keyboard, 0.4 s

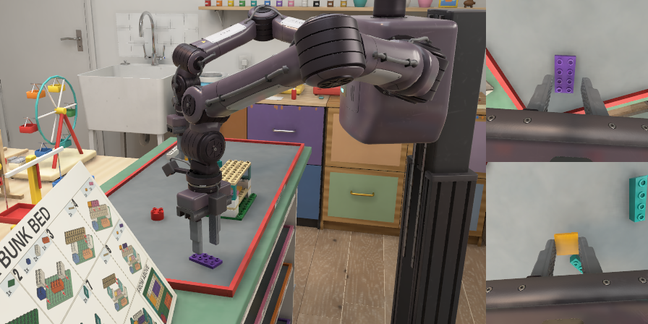R -164 455 1441, -1 100 0, 84 1 54, 31. L -75 481 926, 0 100 1, 63 -1 78, 39. Base. Camera 530, 0 32 95, 100 0 0

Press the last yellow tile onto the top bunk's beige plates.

R> d44 r38 s55 q13 x10
